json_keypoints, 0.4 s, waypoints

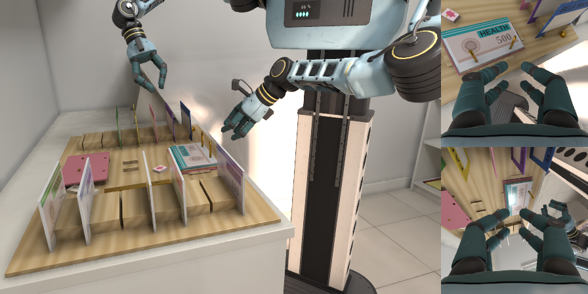R 242 -433 1006, 5 48 -88, -75 60 28, 14, tips 19 -15 131, 19 15 131, -19 15 131, -19 -16 131. L 174 -219 886, 6 -70 -71, -91 -34 25, 19, tips 19 18 131, 19 -18 131, -19 -18 131, -19 18 131. Base. Camera 894 213 1140, -79 -51 -34, -54 84 -2
{"right": {"points": [235.5, -490.2, 1110.7, 254.9, -443.0, 1000.8, 229.2, -422.3, 1010.5], "thumb": [18.9, -15.1, 130.8], "index": [18.6, 15.5, 130.7], "middle": [-18.6, 15.2, 131.3], "ring": [-18.6, -15.9, 130.9]}, "left": {"points": [166.5, -135.2, 972.2, 156.0, -225.6, 891.5, 191.8, -212.2, 881.5], "thumb": [18.6, 17.6, 130.7], "index": [18.6, -18.1, 130.8], "middle": [-18.6, -18.1, 130.9], "ring": [-18.6, 18.1, 131.1]}, "base": [0.0, 0.0, 0.000]}

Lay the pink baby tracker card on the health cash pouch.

{"right": {"points": [169.4, -535.9, 1085.4, 213.4, -503.1, 977.3, 186.8, -481.1, 978.7], "thumb": [18.9, -15.9, 130.8], "index": [18.6, 15.7, 131.5], "middle": [-18.6, 15.1, 131.3], "ring": [-18.6, -16.0, 130.8]}, "left": {"points": [166.4, -135.4, 972.2, 155.8, -225.8, 891.5, 191.9, -212.3, 881.4], "thumb": [18.6, 17.8, 130.5], "index": [18.6, -18.4, 130.4], "middle": [-18.6, -18.4, 130.4], "ring": [-18.6, 18.1, 130.4]}, "base": [-0.1, 0.2, 0.000]}
